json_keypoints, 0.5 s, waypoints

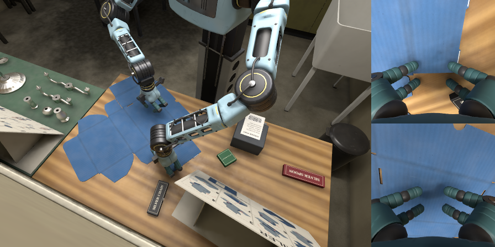R 346 -15 23, 0 9 -100, -10 99 9, 32, tips 19 -24 109, 19 24 109, -19 24 109, -19 -24 109. L 485 216 1, -3 0 -100, 16 99 0, 48, tips 19 32 115, 19 -32 116, -19 -32 116, -19 32 116. Base. Camera 662 478 776, -40 -37 -84, -69 73 0
{"right": {"points": [346.3, -25.7, 142.9, 348.3, -41.4, 21.1, 343.1, 10.5, 25.6], "thumb": [18.7, -24.4, 109.1], "index": [18.6, 24.2, 109.3], "middle": [-18.6, 23.8, 109.3], "ring": [-18.6, -24.1, 109.3]}, "left": {"points": [488.4, 215.7, 121.4, 490.4, 249.5, 1.4, 479.6, 182.7, 1.5], "thumb": [18.6, 31.6, 115.2], "index": [18.6, -32.3, 115.7], "middle": [-18.6, -32.0, 115.9], "ring": [-18.6, 32.3, 115.8]}, "base": [0.0, 0.0, 0.000]}

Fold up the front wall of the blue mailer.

{"right": {"points": [347.2, -25.6, 142.5, 349.1, -41.5, 20.7, 343.9, 10.9, 25.2], "thumb": [18.7, -24.4, 109.0], "index": [18.6, 24.8, 109.7], "middle": [-18.6, 24.1, 109.5], "ring": [-18.6, -25.1, 109.7]}, "left": {"points": [461.3, 215.5, 115.7, 463.5, 249.7, -4.3, 452.4, 182.0, -4.2], "thumb": [18.6, 32.5, 115.9], "index": [18.6, -32.4, 116.1], "middle": [-18.6, -32.5, 116.1], "ring": [-18.6, 31.7, 116.1]}, "base": [-0.1, 0.1, 0.000]}
